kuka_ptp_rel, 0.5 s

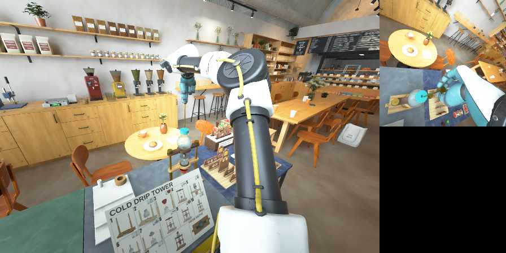R joints -17 137 62 115 -65 43, 451 -656 1339, -2 1 -100, 54 -84 -2, 9, tips 15 35 124, 24 58 125, 6 60 125, -10 43 56, -22 42 51. Torso joints 365. Base. Head -57 23. Camera 55 -84 1501, 49 -77 -40, -84 -54 2

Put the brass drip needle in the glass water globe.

PTP_REL {A1 2.01, A2 -1.62, A3 4.38, A4 -3.86, A5 1.60, A6 3.71}
GRIP(0.0)
